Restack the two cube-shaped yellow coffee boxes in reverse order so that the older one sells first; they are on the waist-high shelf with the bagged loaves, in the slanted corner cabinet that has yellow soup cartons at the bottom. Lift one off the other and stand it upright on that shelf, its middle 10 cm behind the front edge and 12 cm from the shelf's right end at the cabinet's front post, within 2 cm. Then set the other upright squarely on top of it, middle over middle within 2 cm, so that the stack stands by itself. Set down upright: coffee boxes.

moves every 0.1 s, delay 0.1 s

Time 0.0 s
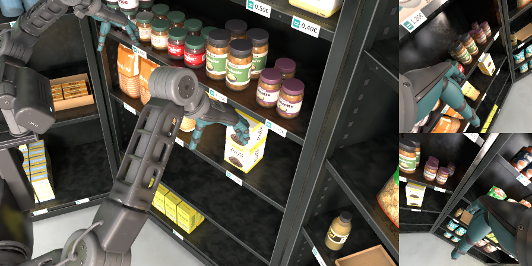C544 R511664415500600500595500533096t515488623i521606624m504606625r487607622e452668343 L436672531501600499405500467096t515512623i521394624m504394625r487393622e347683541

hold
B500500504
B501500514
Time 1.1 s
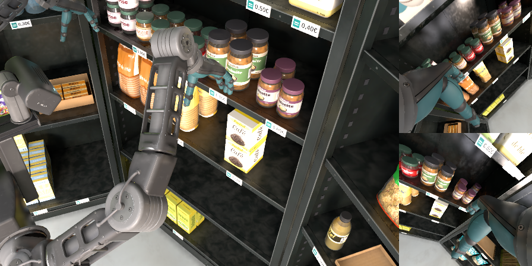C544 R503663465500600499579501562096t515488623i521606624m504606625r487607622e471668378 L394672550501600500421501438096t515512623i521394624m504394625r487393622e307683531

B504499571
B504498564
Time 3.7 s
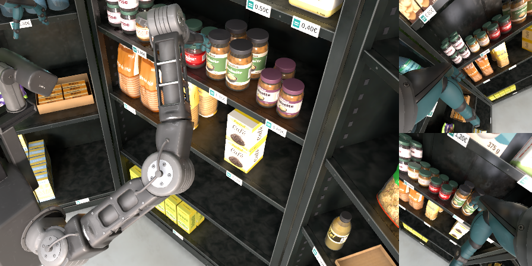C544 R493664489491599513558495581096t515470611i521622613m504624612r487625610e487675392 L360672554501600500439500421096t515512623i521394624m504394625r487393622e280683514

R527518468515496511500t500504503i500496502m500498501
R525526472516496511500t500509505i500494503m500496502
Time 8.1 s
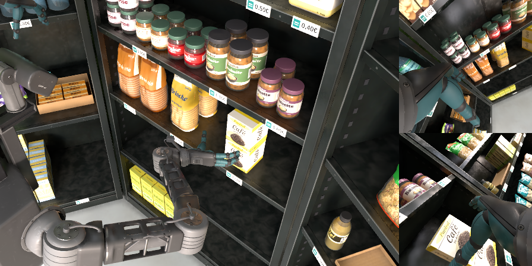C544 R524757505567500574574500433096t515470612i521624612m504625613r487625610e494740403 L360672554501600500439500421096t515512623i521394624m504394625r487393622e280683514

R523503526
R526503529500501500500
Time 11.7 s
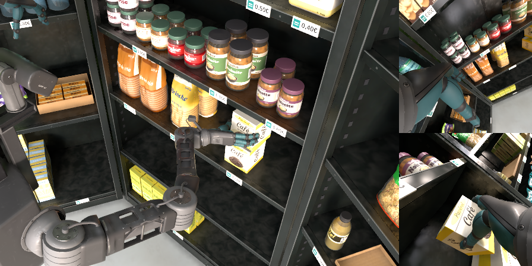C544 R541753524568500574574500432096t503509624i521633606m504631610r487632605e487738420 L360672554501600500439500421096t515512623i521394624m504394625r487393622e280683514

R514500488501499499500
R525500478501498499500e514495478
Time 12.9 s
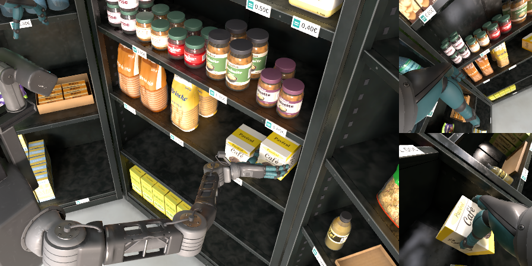C544 R566776502563496577577500437096t503510624i521633606m504631610r487632605e492746404 L360672554501600500439500421096t515512623i521394624m504394625r487393622e280683514

R500536500
R500526500
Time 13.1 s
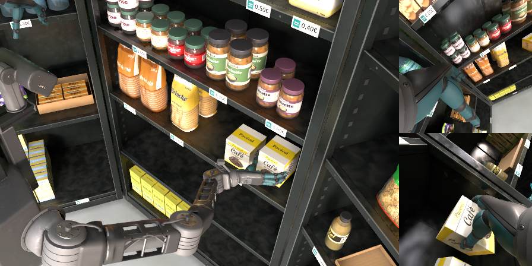C544 R566784502563496577577500437096t503510624i521633606m503631610r487632605e489749406 L360672554501600500439500421096t515512623i521394624m504394625r487393622e280683514

R500518500
R500510500
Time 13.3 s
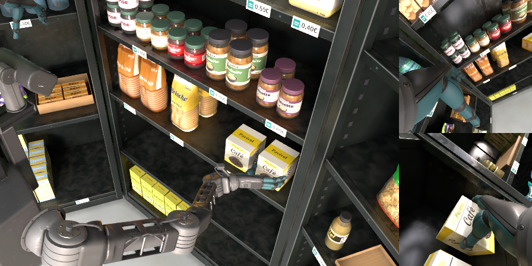C544 R566788502563496577577501437096t503510624i521633606m503631610r487632605e488751408 L360672554501600500439500421096t515512623i521394624m504394625r487393622e280683514

R501505500
hold
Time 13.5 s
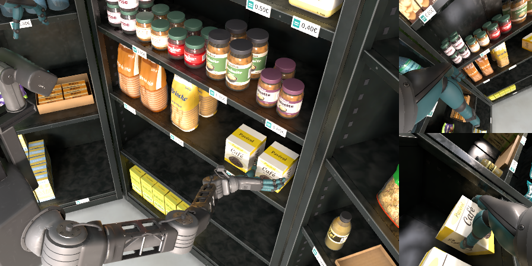C544 R566789502563496577577500437096t503510624i521633606m504631610r487632605e487752409 L360672554501600500439500421096t515512623i521394624m504394625r487393622e280683514

R500501500
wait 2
Rt499486499i501506494m500510495r499510492
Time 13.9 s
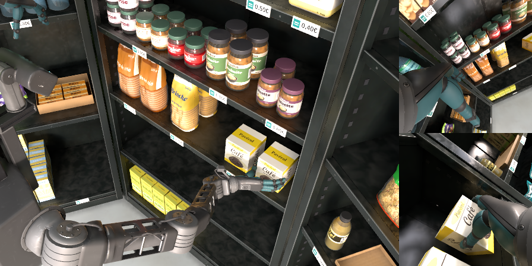C544 R566789502563496577577500437096t504510625i521633606m504631610r487632605e487752409 L360672554501600500439500421096t515512623i521394624m504394625r487393622e280683514

Rt499478496i501505494m500512492r498511491
Rt503479496i502505494m500512492r497510491
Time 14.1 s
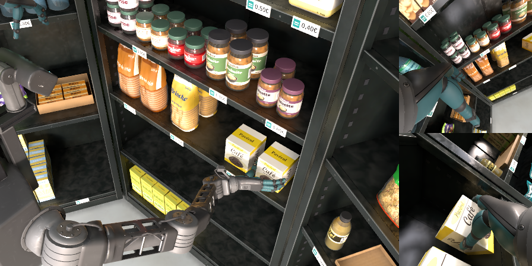C544 R566789502563496577577500437096t503499624i522637602m504639606r486639599e487752409 L360672554501600500439500421096t515512623i521394624m504394625r487393622e280683514

Rt509487497i503503498m500499503r498501500
Ri502496505m500497506r499497505
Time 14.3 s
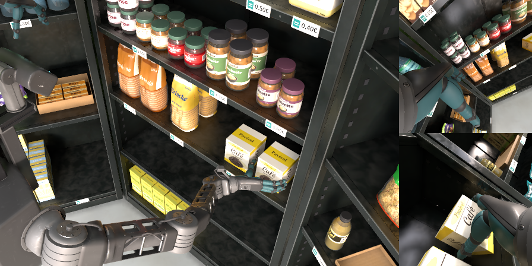C544 R566789502563496577577500437096t507488621i524640599m504643604r485642597e487752409 L360672554501600500439500421096t515512623i521394624m504394625r487393622e280683514

Rt505495500i501496505r499497505
Rt502493498i500497504m500496505r500496505
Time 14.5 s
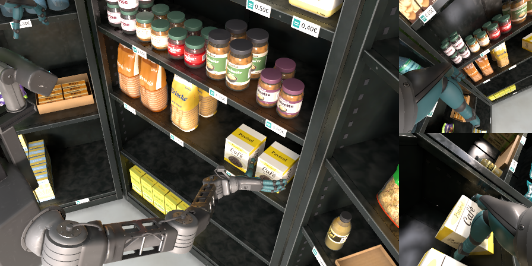C544 R566789502563496577577500436096t511486621i525636603m504640609r484640601e487752409 L360672554501600500439500421096t515512623i521394624m504394625r487393622e280683514

Rt504490496i500498503m500496505r500499503
Rt507489496i500496505m500498504
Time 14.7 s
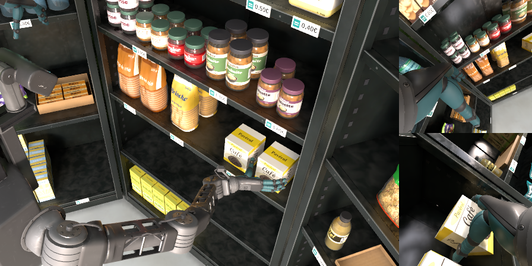C544 R566789502564496577577500436096t512481620i525636604m504637612r484638603e487752409 L360672554501600500439500421096t515512623i521394624m504394625r487393622e280683514

R500500501t505491496m500501501
Rt506494497i500500501m500503499
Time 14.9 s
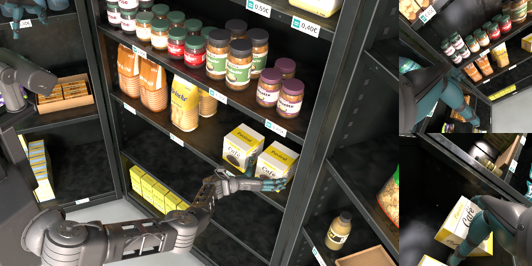C544 R566789502564496577577500436096t517475618i525634607m504637614r484639604e487752409 L360672554501600500439500421096t515512623i521394624m504394625r487393622e280683514

Rt503496498i500504496m500504498
Rt498499499
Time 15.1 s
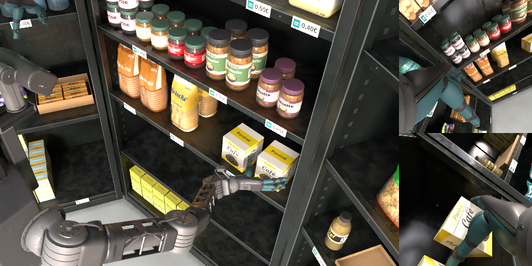C544 R566789502563496577577500437096t520472616i525635606m504639612r484639604e487752409 L360672554501600500439500421096t515512623i521394624m504394625r487393622e280683514

R498500497t494500499i500503496
R493499491t490500499i500501499
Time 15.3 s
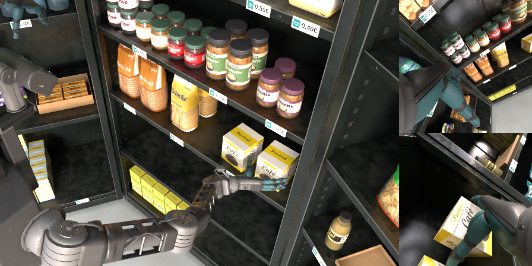C544 R566789502563496577577500437096t517473616i525637603m504641612r484639604e487752408 L360672554501600500439500421096t515512623i521394624m504394625r487393622e280683514

R488499483t491500499
R483499475t494500499e515492470
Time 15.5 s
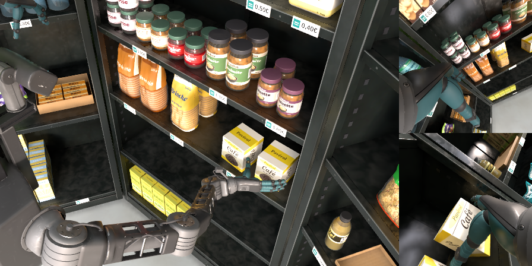C544 R564789498563496577577501437096t510472615i525638603m504641612r484639604e489751404 L360672554501600500439500421096t515512623i521394624m504394625r487393622e280683514

R479499475t497500499m501500501
R476499482500500500500i501499501r499500500
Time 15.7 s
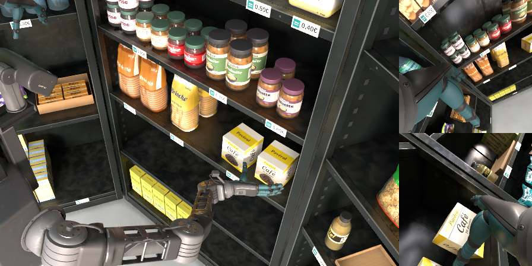C544 R559789493564497577577500436096t508472615i525638603m504641612r484639604e492750397 L360672554501600500439500421096t515512623i521394624m504394625r487393622e280683514

R473500494500500501500t499500500m500500501
R469501509499500501500
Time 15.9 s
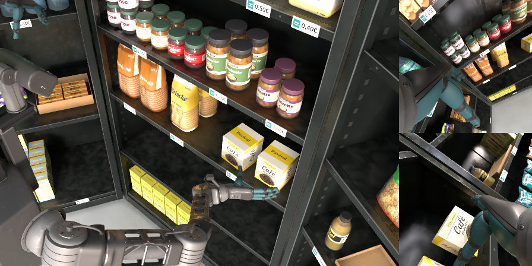C544 R554789491564497577577501436096t507473615i526637604m504641612r484639604e493749394 L360672554501600500439500421096t515512623i521394624m504394625r487393622e280683514

R465501520
R460501526
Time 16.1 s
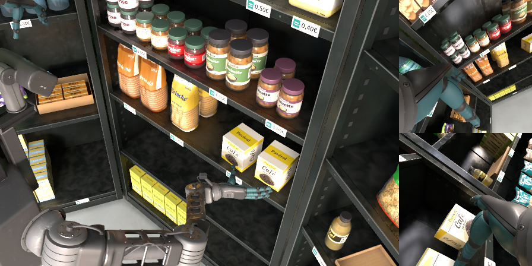C544 R546789495564498577577501436096t507473615i526637604m504641613r483639604e492751397 L360672554501600500439500421096t515512623i521394624m504394625r487393622e280683514

R461501525499500500500
R465501522
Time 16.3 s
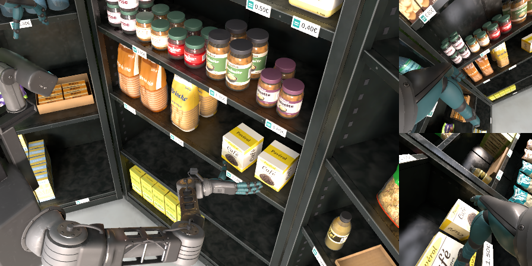C544 R538790500564499577577500436096t507473615i526637604m504641613r483639604e490752401 L360672554501600500439500421096t515512623i521394624m504394625r487393622e280683514

R473501518
R481501513500501500500
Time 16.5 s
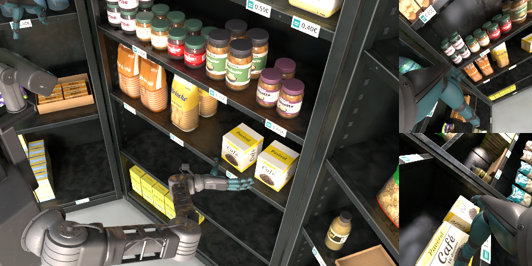C544 R532790504564499577577500436096t507473615i526637604m504641613r483639604e488754405 L360672554501600500439500421096t515512623i521394624m504394625r487393622e280683514

R488500508
R493500505
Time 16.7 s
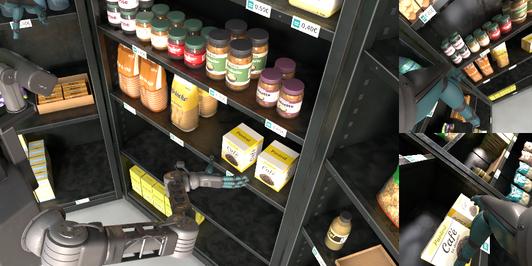C544 R529790506564499577577500436096t507473615i526637604m504641613r483639604e487754407 L360672554501600500439500421096t515512623i521394624m504394625r487393622e280683514

hold
hold
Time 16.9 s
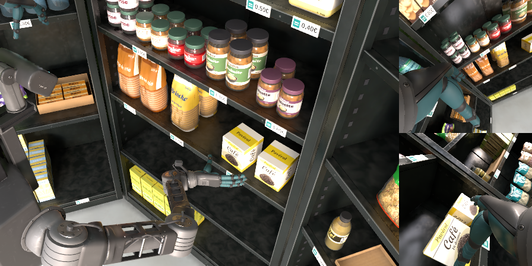C544 R528790506564499577577500436096t507473615i526637604m504641613r483639604e487755408 L360672554501600500439500421096t515512623i521394624m504394625r487393622e280683514

R500500500
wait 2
R499499508500501501500t505502502i495483511m500479504r504484509
R499499518499503501500t508498498i495489507m500486500r504487506
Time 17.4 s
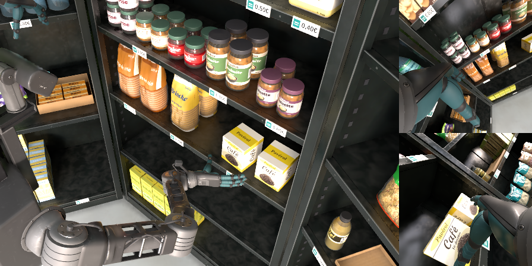C544 R528790507564499576576500436096t507473615i525636605m504640613r483638604e486755409 L360672554501600500439500421096t515512623i521394624m504394625r487393622e280683514

R503498529499506500500t505496497i497491505
R509498534500507500500t501497497m500499497r501499499
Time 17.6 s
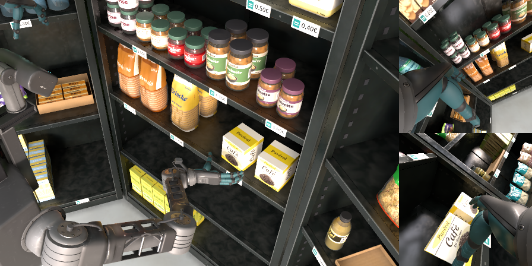C544 R528790511567500575575500433096t513472614i521625612m504625615r487625611e482755415 L360672554501600500439500421096t515512623i521394624m504394625r487393622e280683514

R514499530500506500500t501499499i500499500
R517500523t502499499
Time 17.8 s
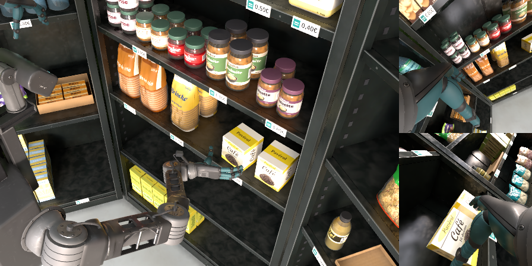C544 R531789519570500571571500430096t513470613i521624613m504625613r487625610e476756424 L360672554501600500439500421096t515512623i521394624m504394625r487393622e280683514

R515501516
R511500511
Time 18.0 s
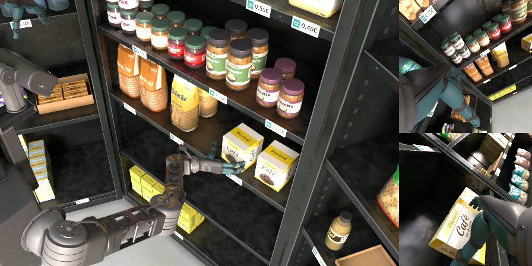C544 R535789523572500570570500428096t515470612i521624612m504624613r487625610e471756429 L360672554501600500439500421096t515512623i521394624m504394625r487393622e280683514

R507500507500500501500
R504500504
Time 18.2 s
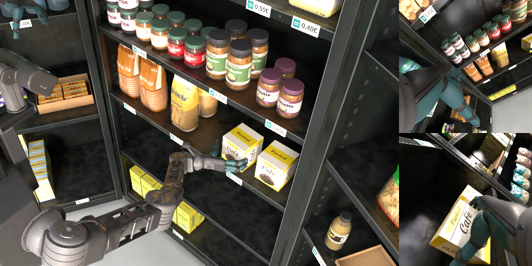C544 R537789525571500570570500429096t515469612i521624612m504624613r487625610e469755431 L360672554501600500439500421096t515512623i521394624m504394625r487393622e280683514

hold
hold
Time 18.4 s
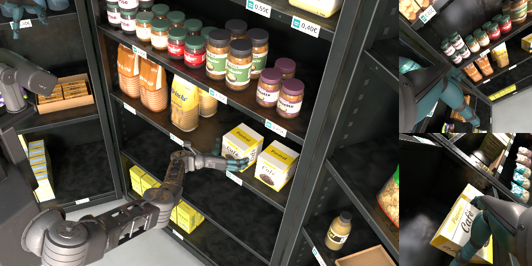C544 R537789526572500570570500428096t515469612i521624612m504624613r487625610e469755432 L360672554501600500439500421096t515512623i521394624m504394625r487393622e280683514

hold
R501500501
R502500502500501500500
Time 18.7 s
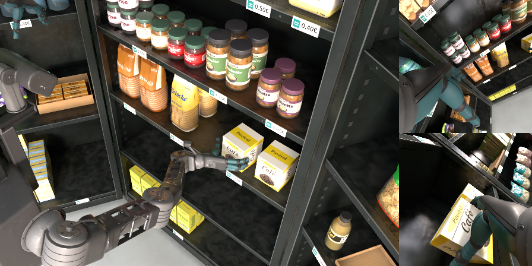C544 R537789526572500570570500428096t515469612i521624612m504624613r487625610e468755432 L360672554501600500439500421096t515512623i521394624m504394625r487393622e280683514

R502500503
R501500502
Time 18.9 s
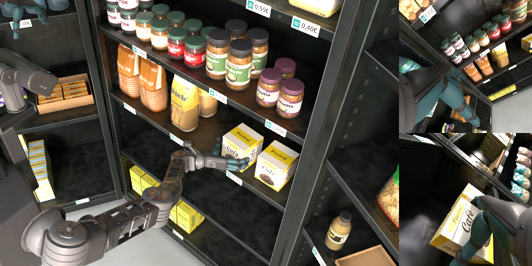C544 R538789526572500569569500428096t515469612i521624612m504624613r487625610e467755434 L360672554501600500439500421096t515512623i521394624m504394625r487393622e280683514

hold
hold
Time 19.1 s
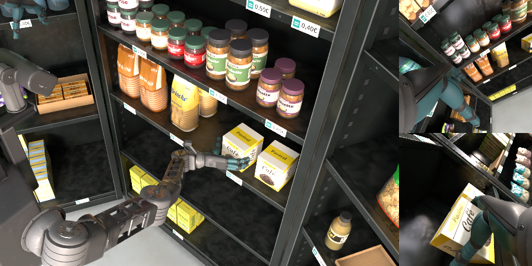C544 R538789526572500569569500428096t515469612i521624612m504624613r487625610e466755434 L360672554501600500439500421096t515512623i521394624m504394625r487393622e280683514

Rt489505503
Rt490515508
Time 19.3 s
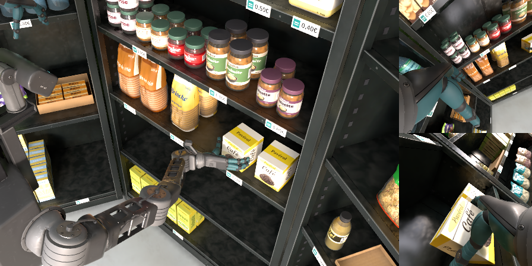C544 R538789526572500569569500428096t515469612i521624612m504624613r487625610e466755434 L360672554501600500439500421096t515512623i521394624m504394625r487393622e280683514

Rt492520509
Rt492520506
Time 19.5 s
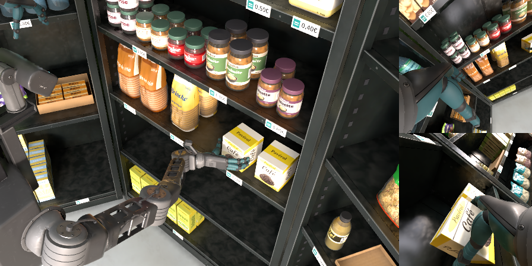C544 R538789526572500569569500428096t506479617i521624612m504624613r487625610e466755434 L360672554501600500439500421096t515512623i521394624m504394625r487393622e280683514

Rt495528506
Rt498532506
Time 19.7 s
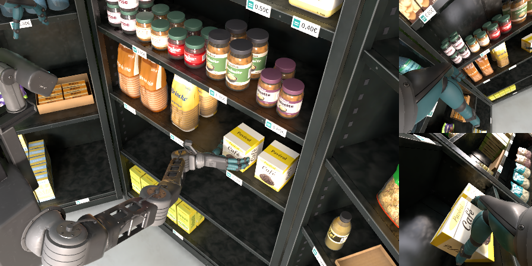C544 R538789527572500569569501428096t503488621i521626611m504624613r487625610e467755434 L360672554501600500439500421096t515512623i521394624m504394625r487393622e280683514

Rt502534505
Rt502535502
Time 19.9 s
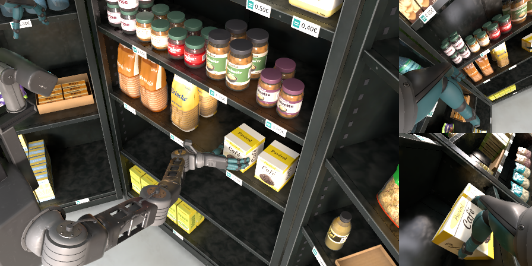C544 R538789527572500569569501428096t502497623i521629608m504627612r488628608e467755434 L360672554501600500439500421096t515512623i521394624m504394625r487393622e280683514

Rt499536500r500496502
Rt501535499i499492505
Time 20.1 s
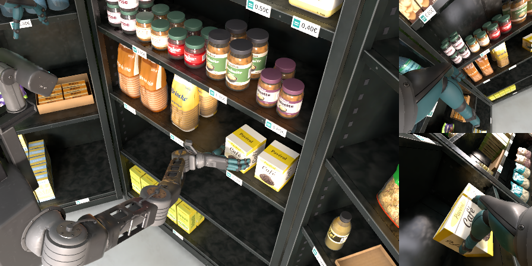C544 R538789526572500569569501428096t503504624i521631607m504629611r488630607e467755434 L360672554501600500439500421096t515512623i521394624m504394625r487393622e280683514

Rt504535499m500495503
Rt504534498
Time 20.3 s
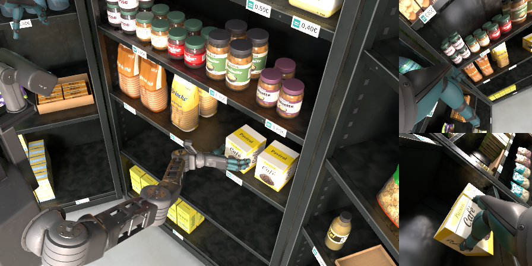C544 R538789527572500569569501428096t503507624i521632606m504630610r488631606e467755434 L360672554501600500439500421096t515512623i521394624m504394625r487393622e280683514

R501500500t504534498i500490507
R500495500i500491507m500493504r500493505
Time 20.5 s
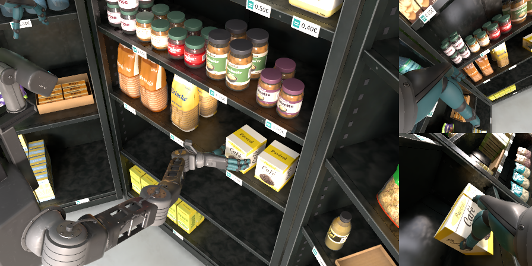C544 R538789526572500569569501428096t504509624i521633606m504631610r488631606e466755434 L360672554501600500439500421096t515512623i521394624m504394625r487393622e280683514

R499488500
R500477501
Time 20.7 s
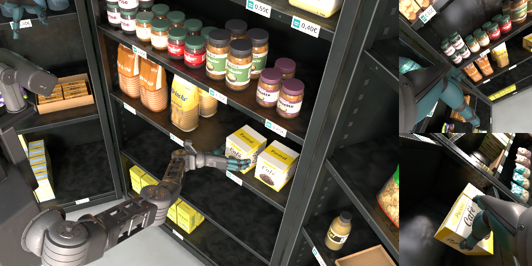C544 R538788526572501569569501428096t502509624i521634606m504631610r488632605e468754433 L360672554501600500439500421096t515512623i521394624m504394625r487393622e280683514

R500469502500500499500
R499461501
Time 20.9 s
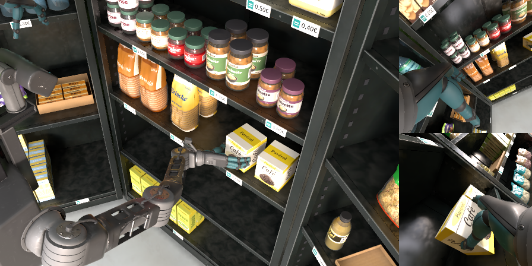C544 R538783527572500569569501428096t502509624i522634606m504631610r488632605e472752431 L360672554501600500439500421096t515512623i521394624m504394625r487393622e280683514

R499456501
R500455500e519477492
